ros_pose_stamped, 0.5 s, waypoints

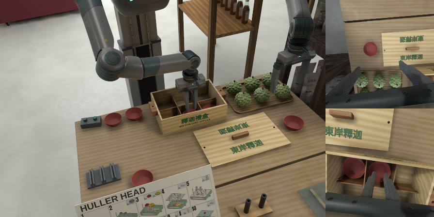R 432 80 811, 1 0 -100, -10 -99 0, 26. L 624 441 948, 0 0 -100, 0 -100 0, 128. Base. Camera 1349 -341 1692, -72 22 -66, 35 93 -8
right_pose: {position: {x: 0.4322, y: 0.0796, z: 0.8106}, orientation: {x: -0.999, y: 0.051, z: -0.003, w: 0.002}}
right_gripper: {position: 0.0262}
left_pose: {position: {x: 0.6242, y: 0.4408, z: 0.9478}, orientation: {x: 1.000, y: 0.000, z: -0.001, w: 0.000}}
left_gripper: {position: 0.1280}
base: {forward: 0.0000, left: 0.0000, turn_left: 0.000}

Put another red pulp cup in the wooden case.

right_pose: {position: {x: 0.3854, y: -0.0022, z: 0.8652}, orientation: {x: -0.999, y: 0.050, z: 0.001, w: 0.002}}
left_pose: {position: {x: 0.6240, y: 0.4406, z: 0.9480}, orientation: {x: 1.000, y: 0.000, z: -0.001, w: 0.000}}
